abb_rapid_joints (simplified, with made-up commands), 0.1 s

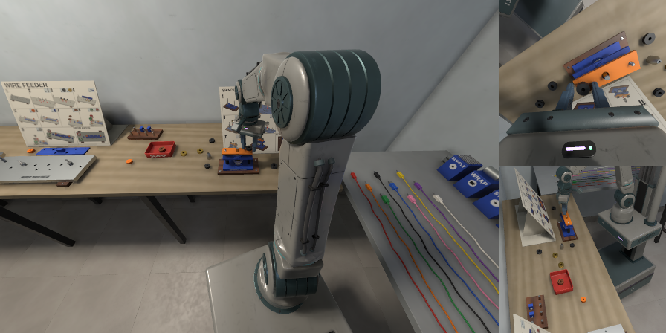R joints 16 9 11 107 -2 63 -143, 485 -46 117, 0 -1 -100, 66 75 0, 34. Torso joints 344. Camera -1 123 556, 64 -23 -73, -33 -94 0
MoveAbsJ [15.7,9.3,10.8,107.5,-2.3,63.4,-142.9], v10, fine, tool0;
g_MoveTo 34.2;
Set_torso [344.5];

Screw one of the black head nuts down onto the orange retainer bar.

MoveAbsJ [17.3,9.6,12.6,107.2,-2.6,63.8,-161.1], v80, fine, tool0;
